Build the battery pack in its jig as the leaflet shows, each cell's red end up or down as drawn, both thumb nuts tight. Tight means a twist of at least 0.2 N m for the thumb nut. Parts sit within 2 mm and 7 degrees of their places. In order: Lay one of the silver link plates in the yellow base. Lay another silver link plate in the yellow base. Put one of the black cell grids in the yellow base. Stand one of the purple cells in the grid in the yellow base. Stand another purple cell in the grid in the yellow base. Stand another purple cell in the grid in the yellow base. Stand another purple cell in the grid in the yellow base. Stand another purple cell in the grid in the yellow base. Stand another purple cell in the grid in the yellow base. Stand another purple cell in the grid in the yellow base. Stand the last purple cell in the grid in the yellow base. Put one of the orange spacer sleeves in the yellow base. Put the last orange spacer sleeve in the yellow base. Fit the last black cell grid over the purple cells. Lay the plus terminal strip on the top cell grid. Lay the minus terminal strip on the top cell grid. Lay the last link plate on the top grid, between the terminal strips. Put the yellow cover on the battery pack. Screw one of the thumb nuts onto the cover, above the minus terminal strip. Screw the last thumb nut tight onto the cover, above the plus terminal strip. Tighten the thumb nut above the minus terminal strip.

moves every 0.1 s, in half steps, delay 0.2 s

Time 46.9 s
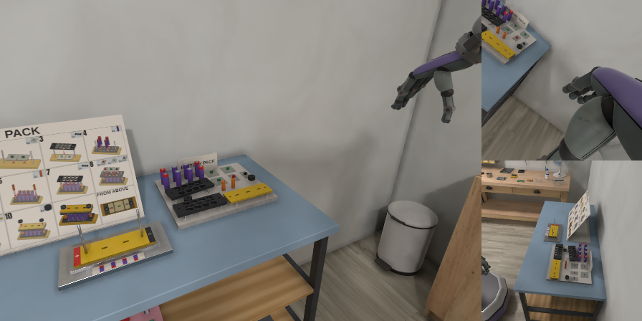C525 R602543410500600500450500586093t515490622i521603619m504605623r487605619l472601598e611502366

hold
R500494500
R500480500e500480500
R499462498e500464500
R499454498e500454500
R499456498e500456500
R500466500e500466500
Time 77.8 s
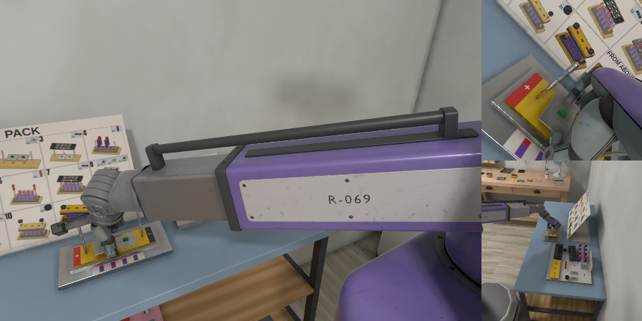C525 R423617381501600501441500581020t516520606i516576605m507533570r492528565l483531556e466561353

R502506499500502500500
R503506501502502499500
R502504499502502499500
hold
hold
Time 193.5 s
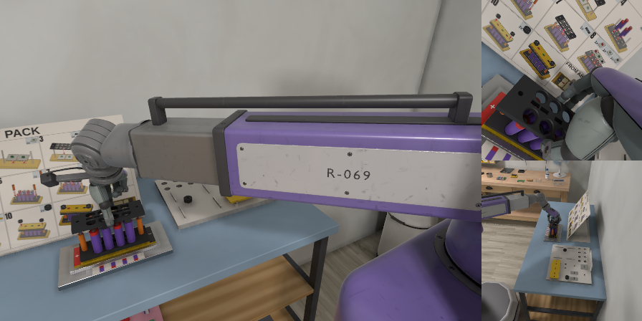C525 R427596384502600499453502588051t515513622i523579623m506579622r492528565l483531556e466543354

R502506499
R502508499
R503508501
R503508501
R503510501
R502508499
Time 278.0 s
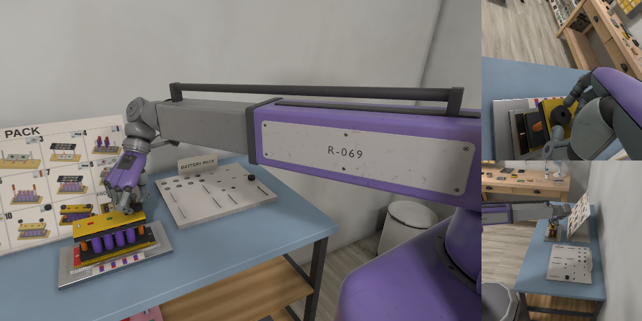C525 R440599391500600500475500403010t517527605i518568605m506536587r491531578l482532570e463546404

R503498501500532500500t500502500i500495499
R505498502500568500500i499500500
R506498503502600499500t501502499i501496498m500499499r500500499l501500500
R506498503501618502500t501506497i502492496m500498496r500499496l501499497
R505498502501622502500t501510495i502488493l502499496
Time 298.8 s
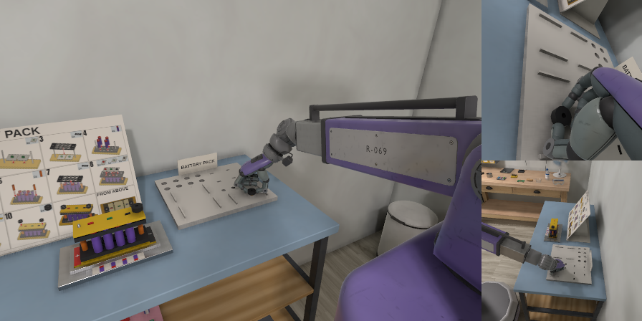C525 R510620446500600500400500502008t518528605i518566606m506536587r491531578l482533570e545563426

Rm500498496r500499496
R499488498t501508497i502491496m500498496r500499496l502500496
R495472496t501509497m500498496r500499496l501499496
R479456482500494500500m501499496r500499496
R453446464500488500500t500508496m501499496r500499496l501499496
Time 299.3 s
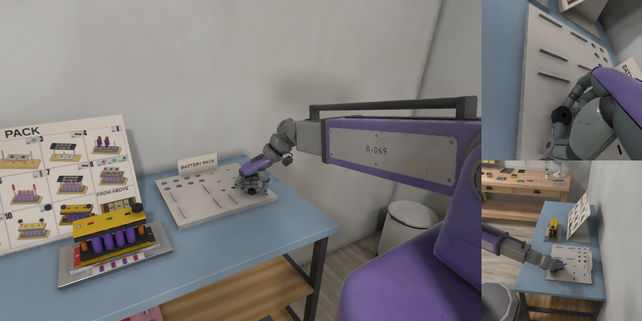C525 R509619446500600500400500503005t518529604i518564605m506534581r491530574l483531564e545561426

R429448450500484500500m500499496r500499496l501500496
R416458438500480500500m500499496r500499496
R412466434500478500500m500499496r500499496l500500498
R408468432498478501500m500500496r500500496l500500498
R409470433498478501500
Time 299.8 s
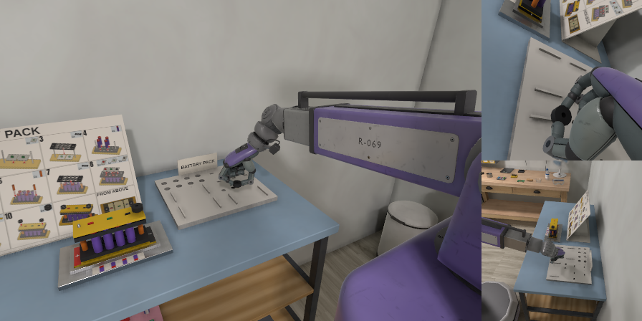C525 R494607435501600500401501489004t519529604i519564605m507532575r492528569l484531559e529552418

R408472432499478503500
R409472433499478503500m500501498r500500497
R409470433499478503500
R409470433498478501500
R409470433498478501500
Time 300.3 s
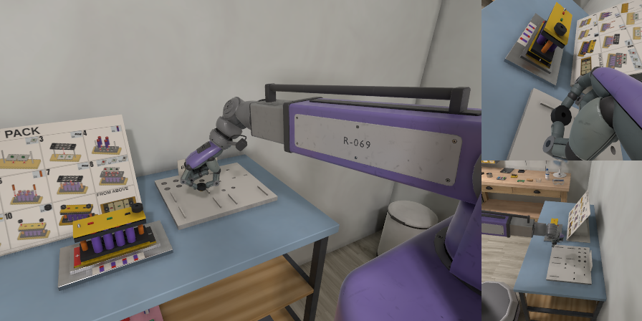C525 R469600417501600500405501470004t519529605i519564605m507532571r492528565l483531556e508546408

R409470433498478501500
R410472435499480503500
R409470433499478503500
R409470433499478503500
R409472433498478501500
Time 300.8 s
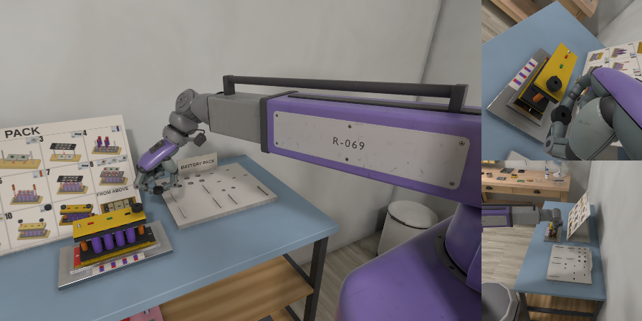C525 R445593400501600500412501452004t519529605i519564605m507533570r492528565l483531556e484540399

R409472433498478501500
R413478436499480503500
R416488437499480503500
R434508449498484501500
R457530467498490501500
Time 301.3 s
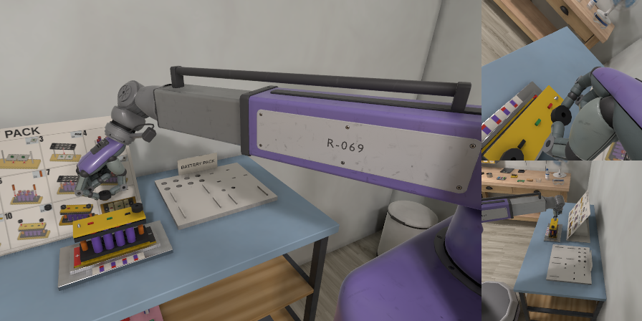C525 R421587383501600500423501436004t519529605i519564605m507533570r492528565l483531556e459535389

R481544485
R494544494501498502500
R502532499
hold
hold
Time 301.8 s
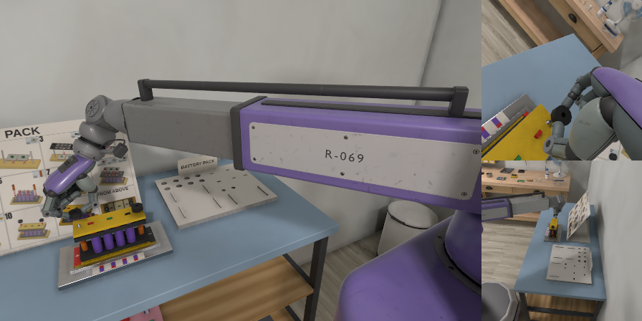C525 R413596377501600500428501431004t519529605i519564605m507533570r492528565l483531556e452544387

Rt499508495i500492497r500501498
hold
R502500499499500498500
R502502499499500494500
R502502499
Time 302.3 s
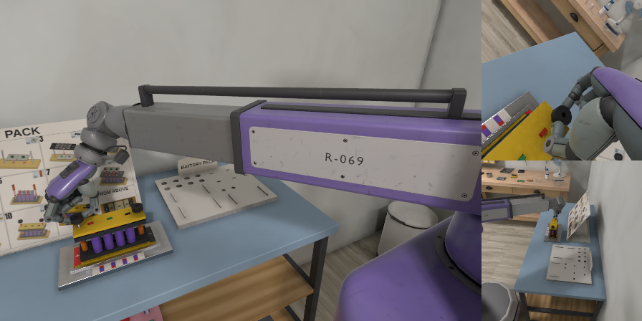C525 R413596377501600500428500431004t519530604i518565605m507533570r492529565l483531556e452544387

R503502501
R503504501
R503506501
hold
R502496499
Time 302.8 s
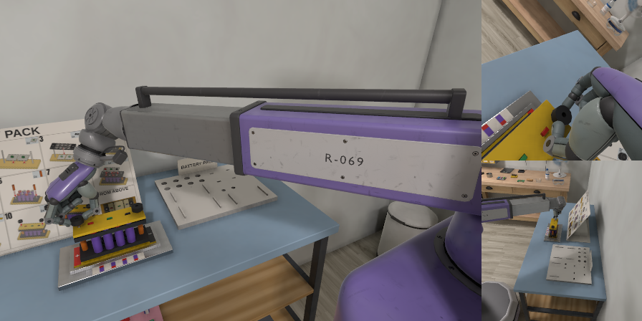C525 R413598377503600500428502431004t519530604i518565605m507533570r492529564l483531556e451545387

hold
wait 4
R503498501499546498500t499509495i502489495
R504498500499592498500t499511494i503488494
R506498499502614499500
R504498500503616501500
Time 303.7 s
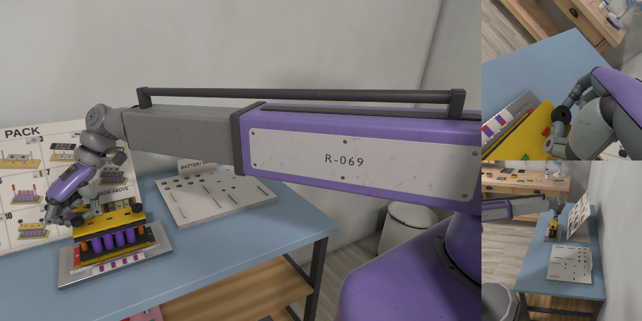C525 R413598377504600498415503448004t519530604i518565605m507533570r492529564l483531556e457545382

R504498500503618501500
R506498499503618501500
R505498497503618501500
R505498497503618501500
R504498498503618501500
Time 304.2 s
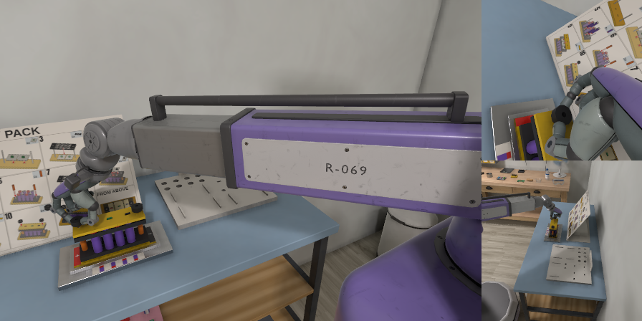C525 R414598377502600495411504546004t517530604i520565606m507533570r492529564l483531556e462544359

R504498498504616500500
R503498496504618498500
R503498496504618498500
R503498496501618497500
R501498497501618497500
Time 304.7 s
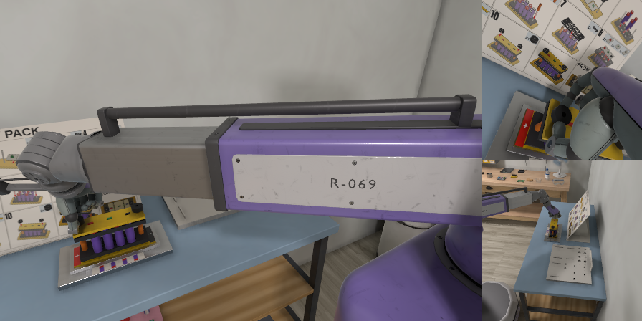C525 R414598376497600496496504600004t517530604i520565606m507533570r492529564l483531556e443545345

R501498497501616497500
R501498497501610497500t502511494i500488494
R502498499501570497500
R503498501498528496500
hold
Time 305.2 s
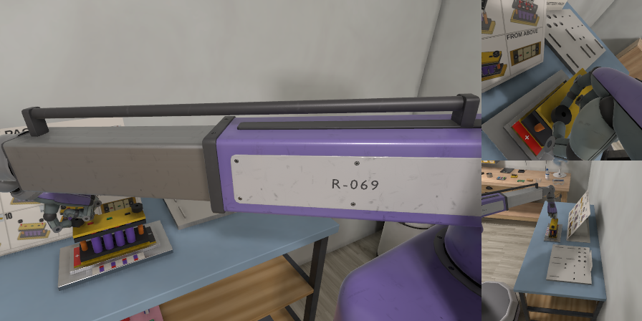C525 R414598376495600501581503558004t518530604i519565605m507533570r492529564l483531556e420545351

hold
Rt500508496i502491496
Rt500503499i501497499r500500499
Rt500499500i500501500r500501500l501500500
R503498501500490500500r499500500l499500500
R503500501501450497500t500499500r500500499l499500500
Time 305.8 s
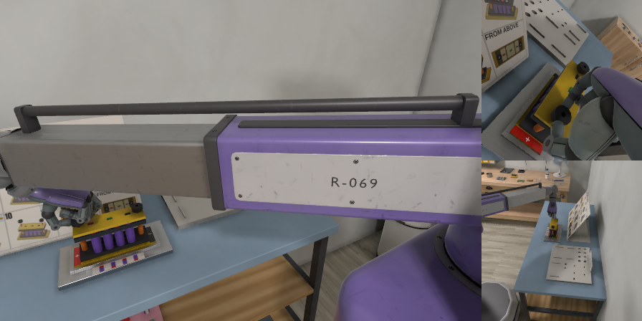C525 R414598376497600501584502554006t520529605i518566606m507533570r492529565l484531556e419545352

R504500500501408493500t500499500i500501500r500500499l500500501
R505498502502386495500t499496501i499503500l501500500
R504496503501380497500t498494500i499507500m500500505r500500503l501500504
R504496503501380502500t497494500m500501510r499501507l500500505
R504498503499378503500t499498499i500503500m500502511r499501505l499501510
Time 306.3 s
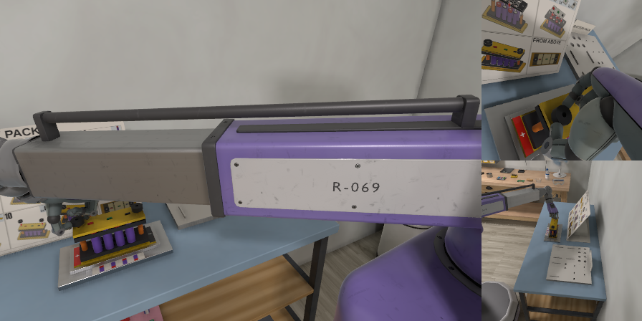C525 R414598376501600499525500597011t519525605i517569606m507533571r492529565l483531556e435546344

R502498504499380503500m499503510l500501506
R502498504499378503500t500501500m499502507r500501503
R501498502500382504500m500502505r500501503l500500505
R500496504500384504500r500501503l500500505
R500496504499388503500r500501503
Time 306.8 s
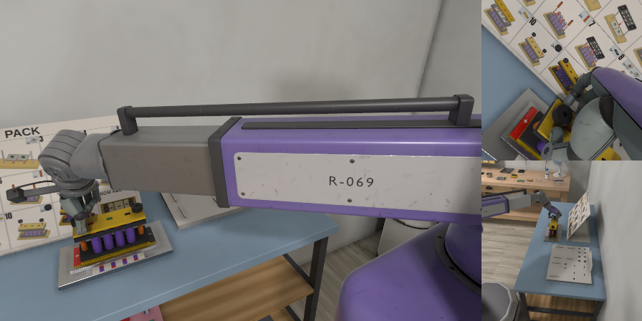C525 R414599377502600500427502568016t517523604i517572606m506535585r492531573l482531565e460545353

R497496504497392504500r500500502l500501502
R496496502497390504500r500500502l500501502
R496496502496384502500r500500502
R498496501496378502500l500501502
R498496501496378502500
